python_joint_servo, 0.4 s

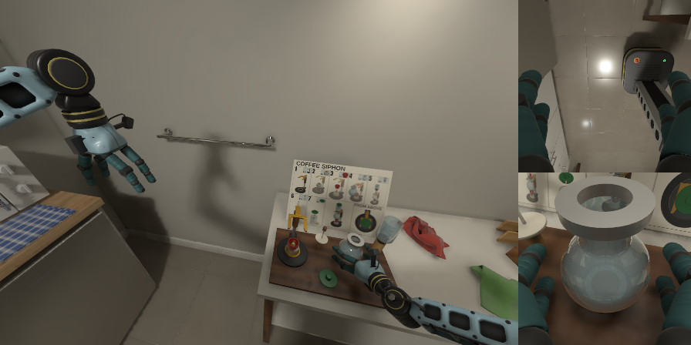R joints 70 56 -120 95 -45 -36 -135, 577 -251 857, 88 24 -41, 26 -97 0, 107, tips 19 -61 131, 19 62 131, -19 62 131, -19 -62 131. L joints 159 70 -135 97 113 -109 112, 403 406 1231, 0 0 -100, 0 -100 0, 112, tips 19 66 131, 19 -66 131, -19 -66 131, -19 66 131. Torso joints 754. Base. Camera 141 18 1474, 81 16 -56, 20 -98 0
right.servo_j([1.213, 0.975, -2.099, 1.654, -0.777, -0.625, -2.361])
right.gripper.move(0.107)
right.move_thumb(0.019, -0.061, 0.131)
right.move_index(0.019, 0.062, 0.131)
right.move_middle(-0.019, 0.062, 0.131)
right.move_ring(-0.019, -0.062, 0.131)
left.servo_j([2.784, 1.225, -2.356, 1.691, 1.964, -1.911, 1.952])
left.gripper.move(0.112)
left.move_thumb(0.019, 0.066, 0.131)
left.move_index(0.019, -0.066, 0.131)
left.move_middle(-0.019, -0.066, 0.131)
left.move_ring(-0.019, 0.066, 0.131)
torso.move(0.754)
base.move(0.000, 0.000, 0.000)

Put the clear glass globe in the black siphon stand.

right.servo_j([1.208, 0.954, -2.094, 1.626, -0.771, -0.620, -2.356])
right.gripper.move(0.075)
right.move_thumb(0.019, -0.047, 0.131)
right.move_index(0.019, 0.046, 0.131)
right.move_middle(-0.019, 0.047, 0.131)
right.move_ring(-0.019, -0.047, 0.131)
